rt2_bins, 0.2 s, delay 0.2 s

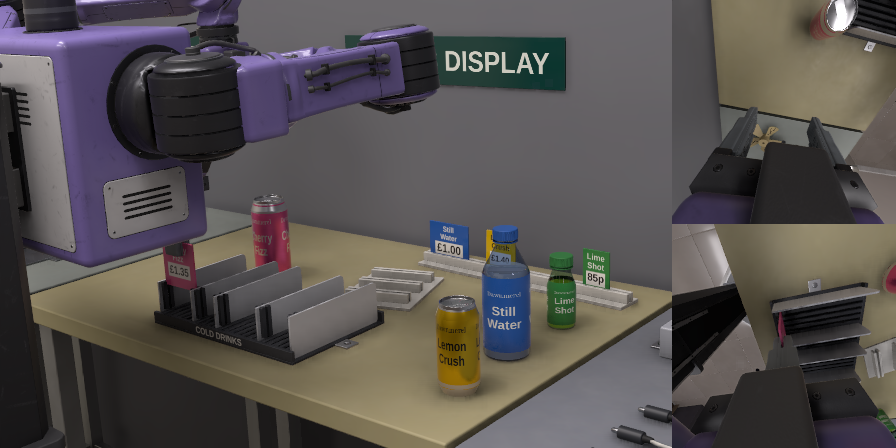R 221 37 117, 0 0 -100, 100 5 0, 2. L 490 247 243, 1 0 -100, -100 -7 -1, 73. Base. Camera -572 -1102 494, 67 70 -25, 71 -70 -6

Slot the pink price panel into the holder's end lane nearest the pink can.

0 128 128 118 128 128 128 255 128 128 128 128 128 128 57 128 128 128
